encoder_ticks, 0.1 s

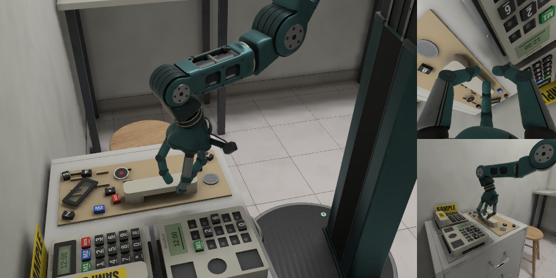R joints -32 23 64 -3 -112 -5, 441 216 82, 22 14 -96, 78 57 26, 27, tips 0 -22 153, 18 11 152, -19 11 152. Torso joints 756. Base. Camera 411 914 696, -4 -81 -58, -100 5 0
1689,2315,2774,2014,776,1992,27,0,-22,153,18,11,152,-19,11,152,756,0,0,2048

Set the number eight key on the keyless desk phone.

1689,2290,2813,1896,783,1806,27,0,-21,153,18,11,152,-19,11,153,756,0,0,2048
